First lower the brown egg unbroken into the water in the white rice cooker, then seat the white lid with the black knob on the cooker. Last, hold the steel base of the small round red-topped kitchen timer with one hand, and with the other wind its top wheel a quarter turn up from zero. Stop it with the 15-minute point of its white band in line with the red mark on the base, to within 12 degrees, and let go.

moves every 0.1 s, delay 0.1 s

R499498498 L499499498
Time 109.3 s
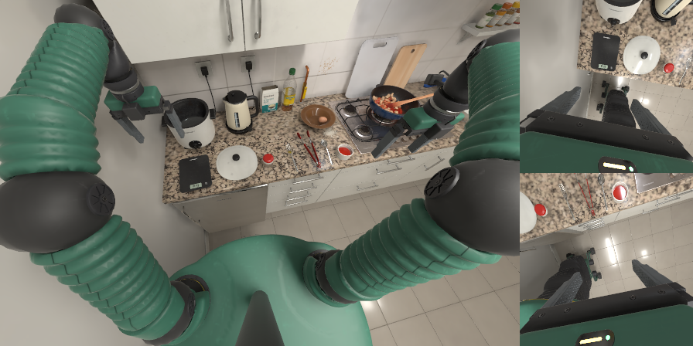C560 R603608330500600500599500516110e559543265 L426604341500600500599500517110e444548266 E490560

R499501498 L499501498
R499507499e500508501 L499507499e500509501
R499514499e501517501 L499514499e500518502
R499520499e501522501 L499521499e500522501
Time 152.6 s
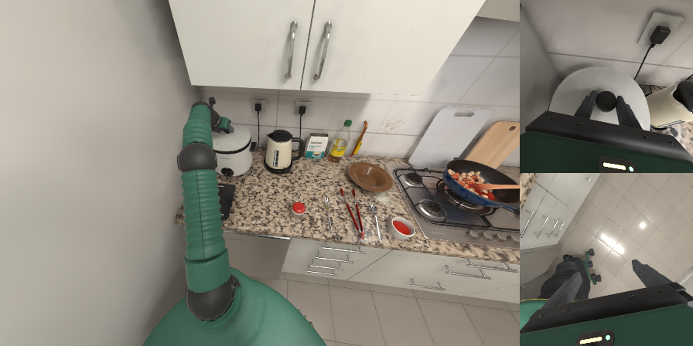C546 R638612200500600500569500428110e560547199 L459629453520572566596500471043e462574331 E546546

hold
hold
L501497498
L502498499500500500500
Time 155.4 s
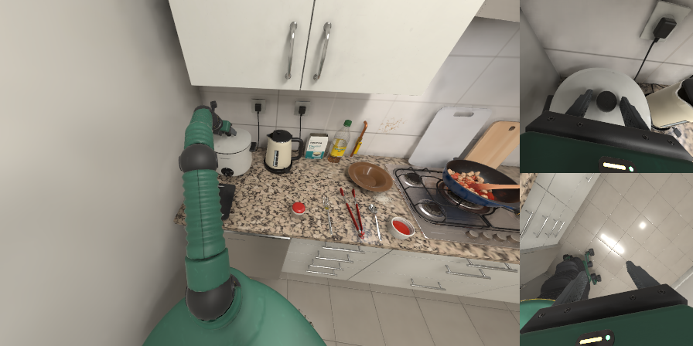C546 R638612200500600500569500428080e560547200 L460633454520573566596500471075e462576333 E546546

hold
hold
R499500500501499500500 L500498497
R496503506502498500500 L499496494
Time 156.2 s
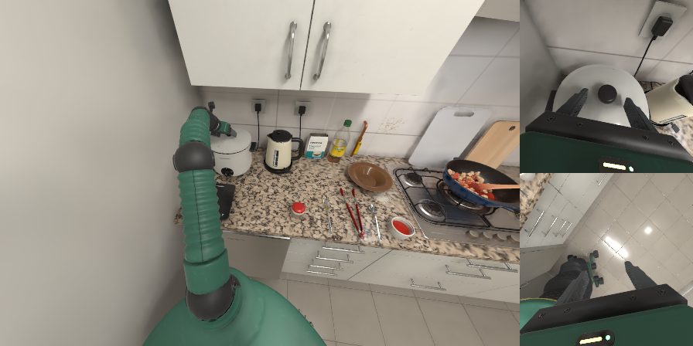C546 R632618212500600508576505435080e554546200 L457632446520572566596500471080e461568326 E546546

R472523552512487499500 L485494449
R471524554513487499500 L485497441499501500500
R471524555513486499500 L490501439498502501500
R471524555513486499500 L503505444496503502500
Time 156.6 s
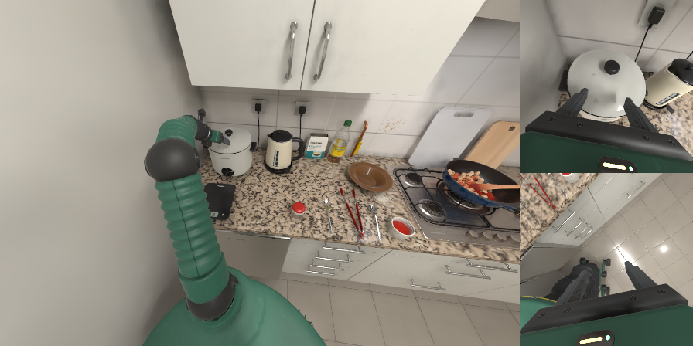C546 R619629238498596527588514455080e548545201 L452631421520573565595501470080e460555308 E546546

R471524555513486500500 L520508451494505503500
R471524556513486500500 L538512459491508505500
R472523556513486499500 L551515464489510507500
R471523555514487499500 L557516467488510507500
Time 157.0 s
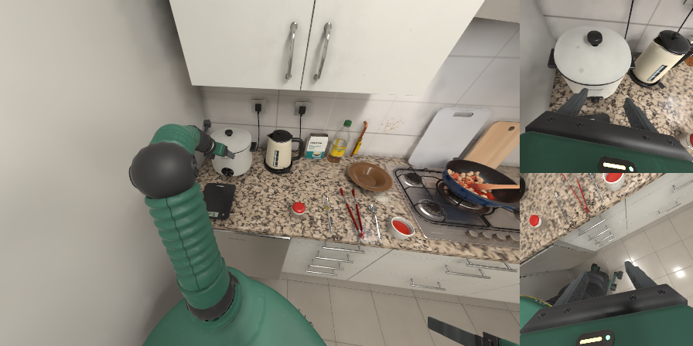C546 R607640262492590543595520477080e548545203 L469637404521582554591504459080e466550298 E546546

R470523554514487499500 L559516468488510507500
R470523554513486499500 L560516468489510507500
R470523554513486499500 L560515468489510508500
R470522554514487499500 L559515468489510508500
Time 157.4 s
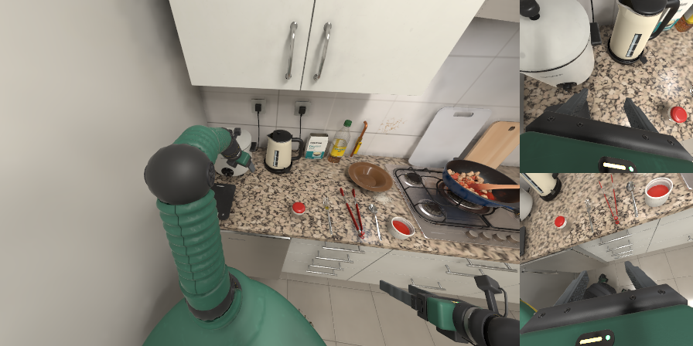C546 R595649283484582554598521497080e557547208 L491644393518590539585506447080e474548295 E546546

R470522554514487499500 L559515468489510507500
R470522554514486499500 L558515468489510507500
R470522555514486499500e546523523 L558515468489511507500
R470522554514487499500 L558515468489511507500
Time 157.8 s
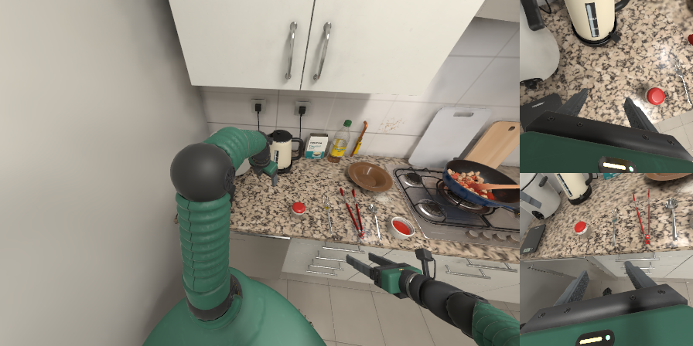C546 R582660306472572564596518521080e573554217 L515651380512597522575506434080e482550299 E546546

R470521554514487499500 L558515469489510507500
R470521554513487499500 L557515469489509507500
R469521554513487499500 L552517472490509506500
R470522553514487499500 L542521477492508505500
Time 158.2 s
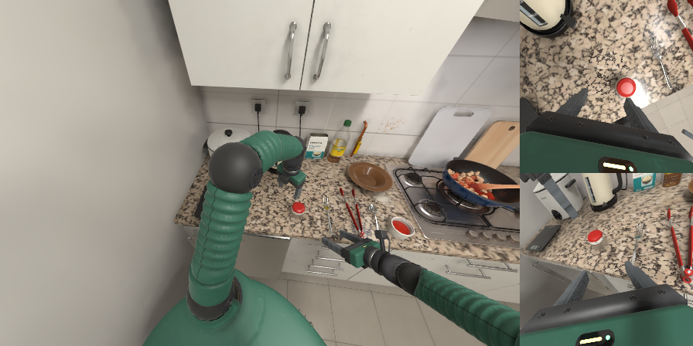C546 R567671332458558569589511545080e589570230 L541659366503600504564502423080e493557306 E546546

R471521551514488499500 L529524483494505504500
R474518545512490499500 L516524489497503502500
R479514536509492499500 L507522494
R486509524507494499500 L502515497
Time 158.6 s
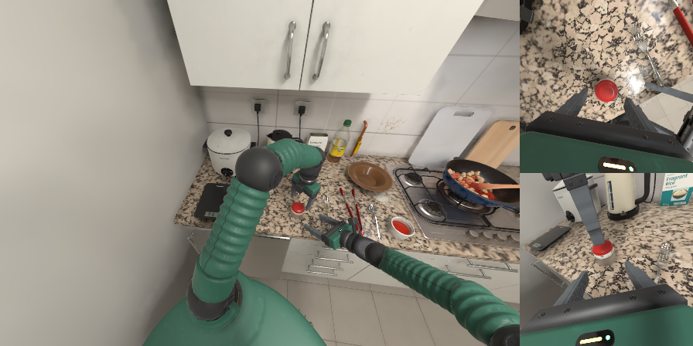C546 R557679349447549570581502559080e595590244 L548670362500600500560500420080e501563311 E546546

R492504514505497499500 L499509498500500499500
R497500506
hold
hold
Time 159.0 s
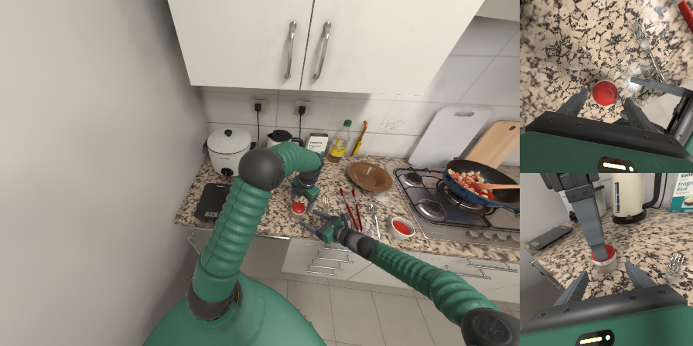C546 R556680352447547570580500560080e595594247 L548672362500600500560500420080e501563312 E546546

L500498499
hold
hold
R500498498e497498502 L501499500
hold
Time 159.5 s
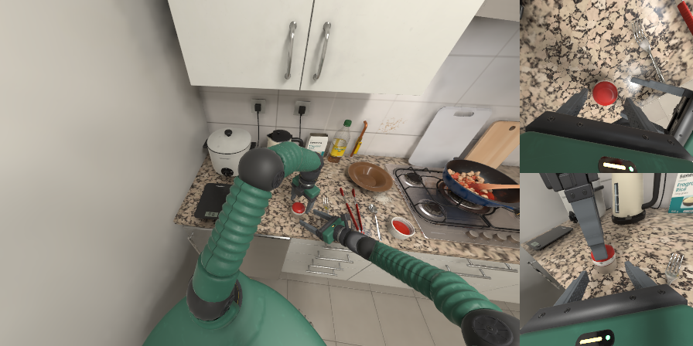C546 R556680352447547570580500560080e595594247 L548672362500600500560500420080e501564312 E546546

R499497498
hold
hold
R498500502 L499500499
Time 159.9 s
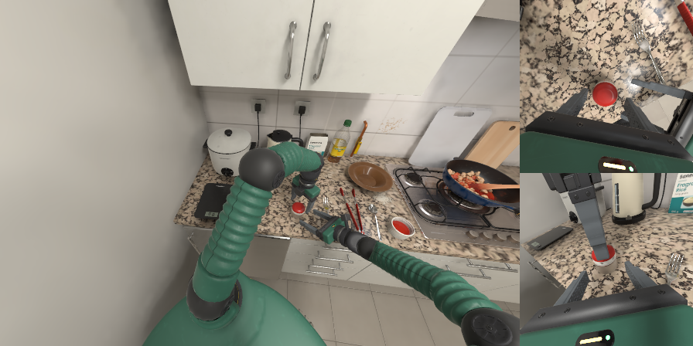C546 R556680352447547571580500560080e594593247 L548672363500600500560500420080e502564312 E546546

R494503506 L498501499
R489507511 L498504499
R486509515 L498506499
R485510517 L498508499
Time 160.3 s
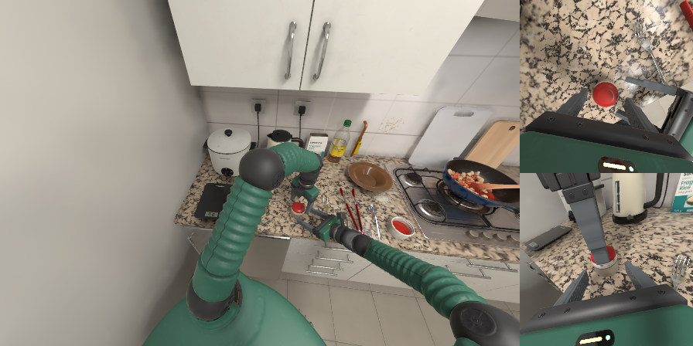C546 R552683357447547570580500560080e593597251 L547674363500600500560500420080e502564313 E546546

R486509516 L498509499
R488507513 L499508499
R491505509 L500505499
R495503505 L500503499
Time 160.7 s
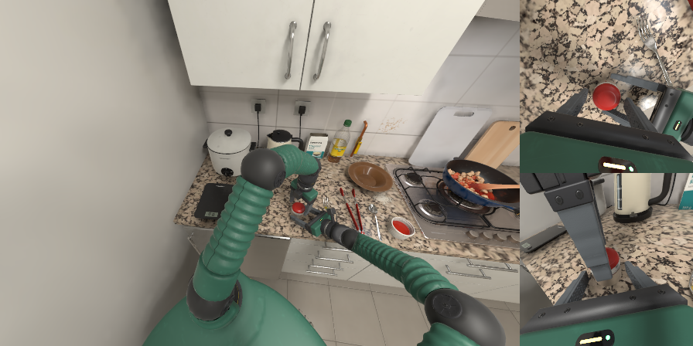C546 R547687363447547570580500561080e590603256 L547678363500600500560500420080e503566314 E546546

R498501502
hold
L500499498
hold
hold
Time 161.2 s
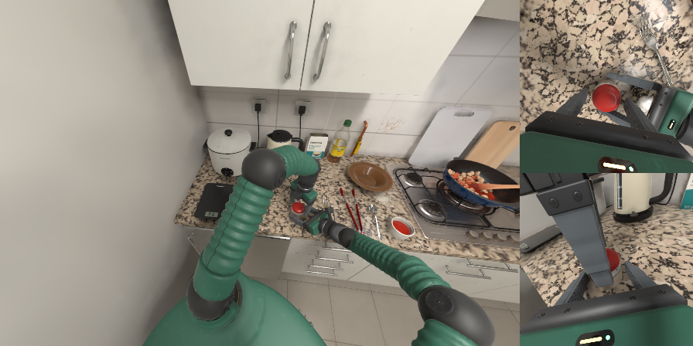C546 R546688364447547570580500560080e589603257 L547679363500600500560500420080e503566314 E546546

R500498499500500500492 L500498499500500501492
hold
R499498499500500500492 L500498499500500500492
R499499498500500500492
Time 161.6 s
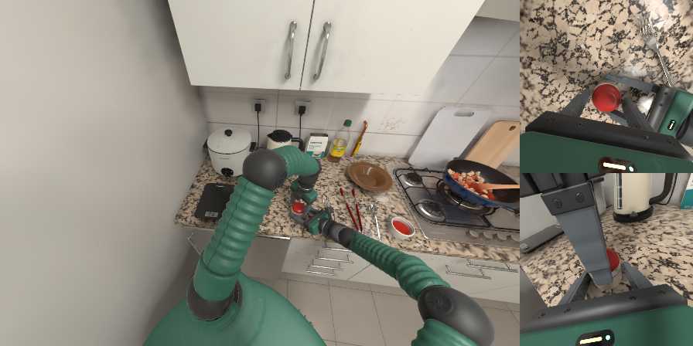C546 R546688364447547570580500560068e589603257 L547679363500600500560500420065e503566315 E546546

R500498498500500500492 L499498498500500500492
R500498498500500500492
L500498499500500500492
hold
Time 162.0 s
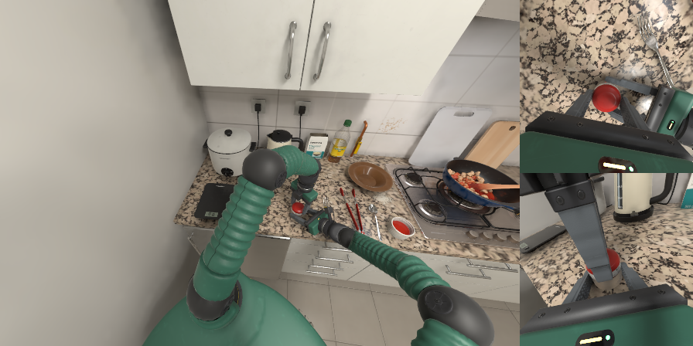C546 R546688364447547570580500560061e589603257 L547678363500600500560500420061e503566315 E546546

R500498499501500500492 L500498499501501500500
L499498499501508500500
L499498498500517500500
L499498498500528500500
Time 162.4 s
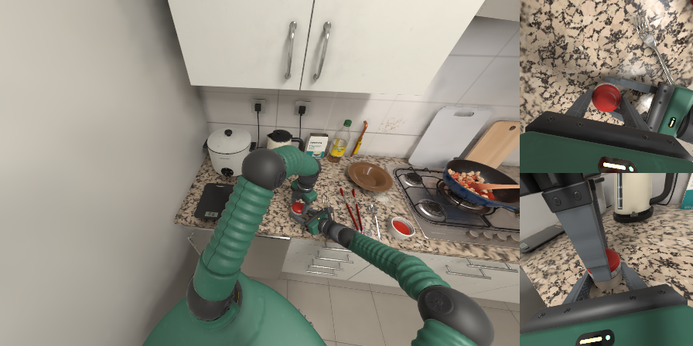C546 R546688364447547570580500560061e589604257 L547678363500600500550500414061e502566315 E546546

L500498498500537500500
L500498498500544500500
L500498498500549500500
L500498499500551500500
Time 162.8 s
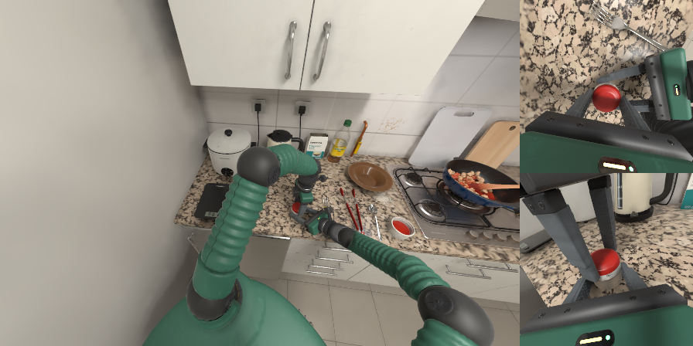C546 R546688364447547570580500560061e589604257 L547678363500600500490500401061e499567318 E546546

L500498499500550500500
L499498499500545500500
R500498498 L499498498500538500500
L500498498500528500500
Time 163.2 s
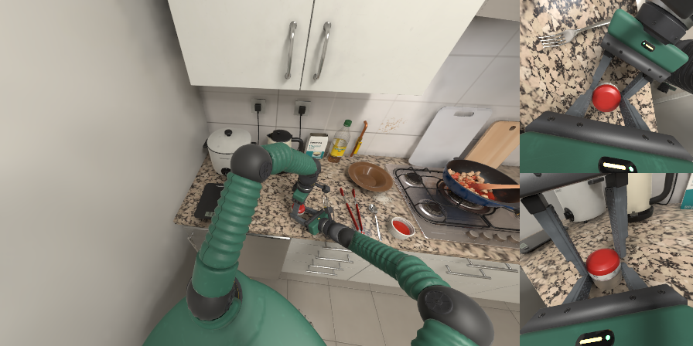C546 R546688364447547570580500560061e589603257 L547678362500600500427500431061e495568321 E546546

L500498499500519500500
L500498499500510500500
hold
hold
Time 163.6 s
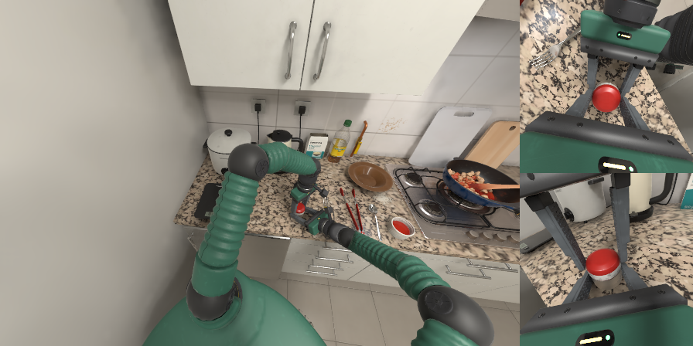C546 R546688364447547570580500560061e589603257 L547678363500600500419500442061e494568322 E546546

R500498498500500500519 L500498499500499500519
hold
R500498498
hold
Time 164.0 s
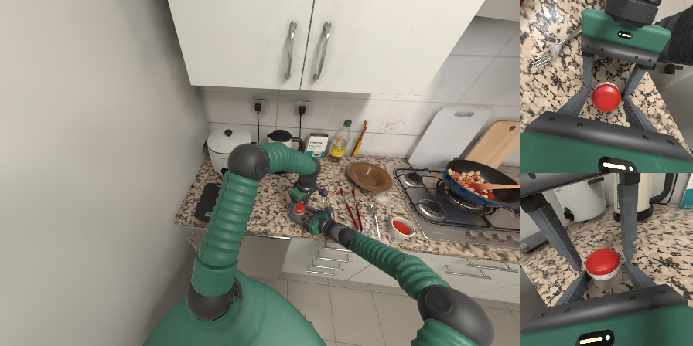C546 R546688364447547570580500560080e589603257 L547678363500600500419500441080e494568322 E546546

R500498498 L500498498
R502496496 L500496498
R504494493 L499492498
R509489487 L498486497
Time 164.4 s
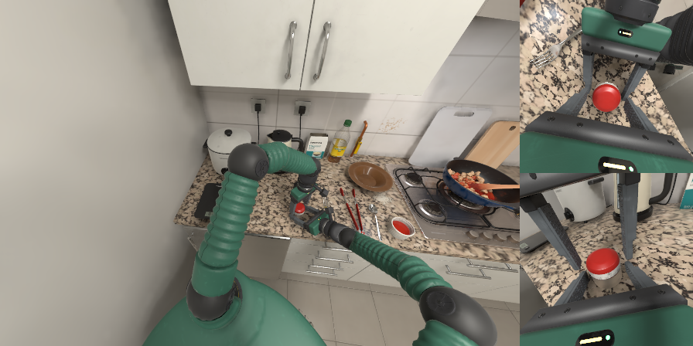C546 R548686362447547570580500560080e590602256 L547677362500600500419500441080e494568321 E546546

R513483480 L497480494
R518475474 L494474489
R521469470e505467477 L489468485
R523464467e501463474 L485465481
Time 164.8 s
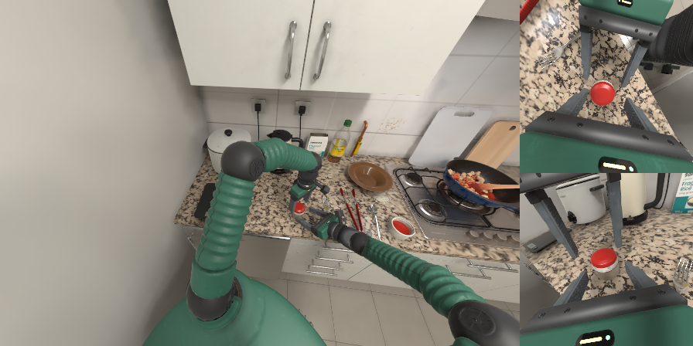C546 R554678353447547571580500560080e594592247 L544667359500600500419500441080e490562315 E546546

R523462466e499463472 L483465477
R522465469e497468474 L483469478
R518470474e495474479 L486475482
R513479481e495483486 L490483487
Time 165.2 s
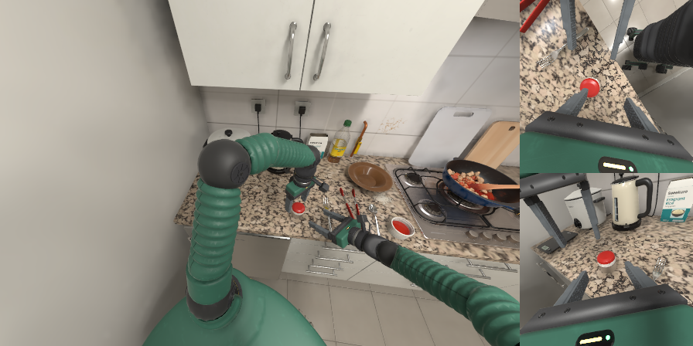C546 R564664341447547571580500560080e593578236 L538655352500600501419501441080e484553304 E546546

R508486488 L494489492
R504493494 L497494496
R501497498
hold
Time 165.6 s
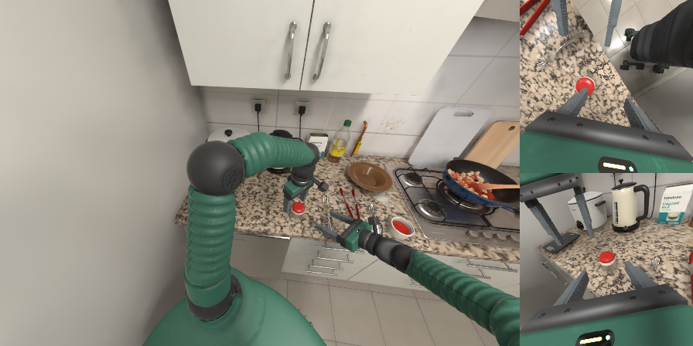C546 R566660338447547570580500560080e592574233 L536652349500600500419500441080e483552301 E546546

hold
R499498499
hold
hold
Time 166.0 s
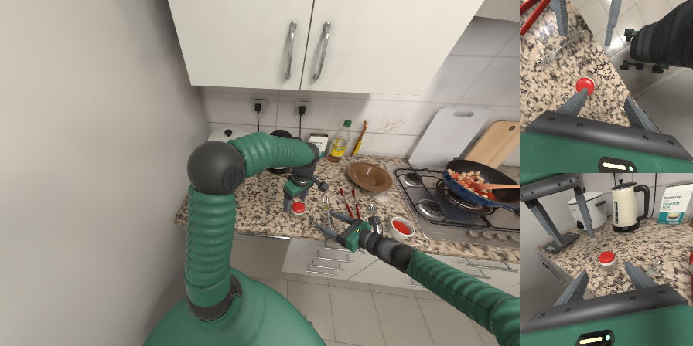C546 R566660338447547570580500560080e592575233 L536652349500600500419500441080e483552301 E546546

hold
hold
hold
hold
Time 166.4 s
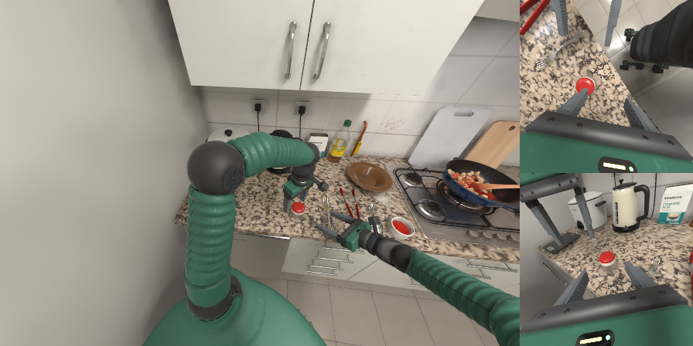C546 R566660338447547570580500560080e592574233 L536652349500600500419500441080e483552301 E546546

hold
hold
hold
hold
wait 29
done
